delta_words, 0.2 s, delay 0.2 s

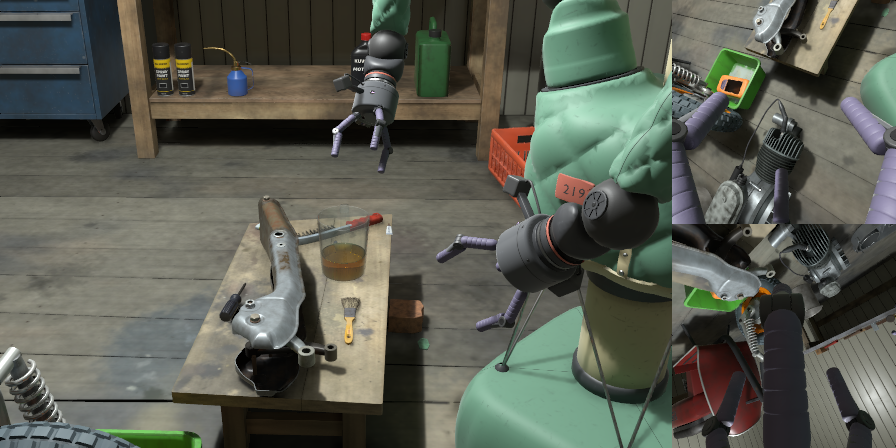R 45 518 1328, -22 67 -70, 96 1 -29, 97. L 174 513 860, -50 67 54, 72 -3 70, 102. Camera 891, 0 44 90, 100 1 0

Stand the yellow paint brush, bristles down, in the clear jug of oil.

R left 2 down 53 near 25 tipaway 4 ccw 33 tipleft 4 close 55 L right 0 tipaway 0
